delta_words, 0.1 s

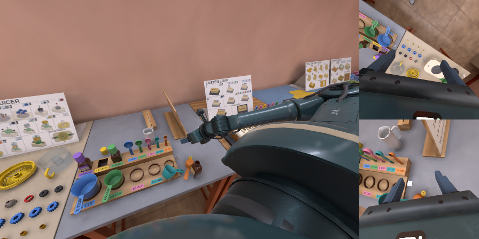R 47 434 414, -47 76 45, 75 8 65, 75. L -505 166 3, 1 100 -1, -77 0 -64, 110. Base. Head -40 38. Camera 567, 0 61 79, 100 0 0

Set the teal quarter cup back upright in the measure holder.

R left 13 up 7 near 18 tipnear 1 ccw 15 tipleft 1 L right 0 B500500500 E500500
